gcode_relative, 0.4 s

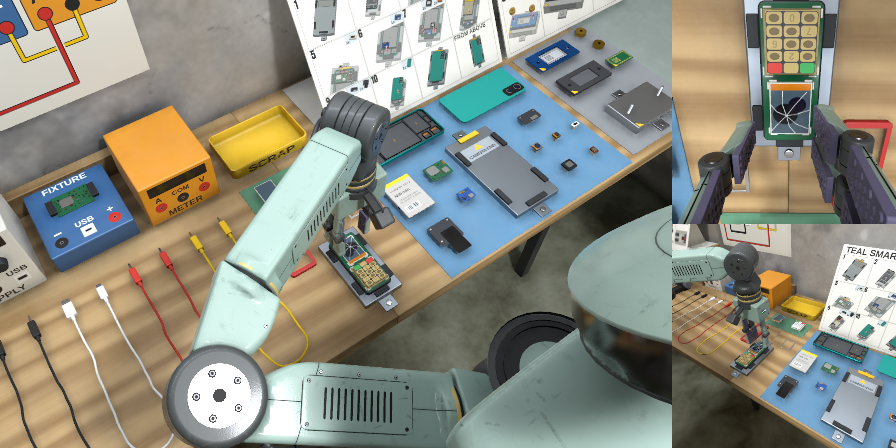R 595 -3 860, 5 0 -100, 0 100 0, 43. Base. Camera 146 309 1648, 49 -31 -81, -56 -83 -2

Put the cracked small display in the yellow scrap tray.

G91 G1 X-4.9 Y3.6 Z-2.0
